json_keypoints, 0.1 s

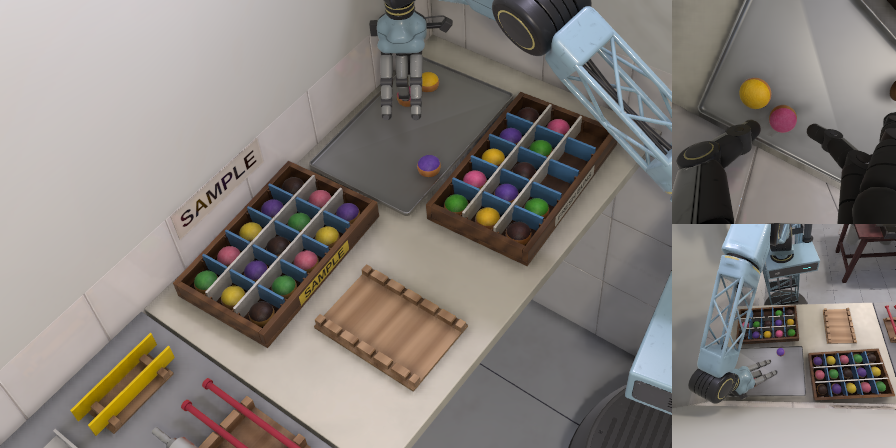R 827 -293 67, -2 4 -100, -37 93 5, 63, tips 0 -44 176, 30 125 157, 0 42 178, -30 125 157. Base. Camera 39 1065 1508, 39 -51 -77, -87 -48 -13
{"arm": {"points": [829.6, -298.1, 186.4, 842.4, -331.6, 64.6, 811.3, -254.6, 68.5], "thumb": [0.0, -44.4, 175.8], "index": [30.3, 124.8, 156.8], "middle": [0.0, 42.0, 177.6], "ring": [-30.3, 124.8, 157.0]}, "base": [0.0, 0.0, 0.000]}

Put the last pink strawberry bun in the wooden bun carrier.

{"arm": {"points": [830.4, -298.9, 171.2, 841.4, -328.0, 49.6, 813.9, -259.8, 53.1], "thumb": [0.0, -39.6, 175.8], "middle": [0.0, 37.2, 177.6], "ring": [-30.3, 123.9, 157.0]}}
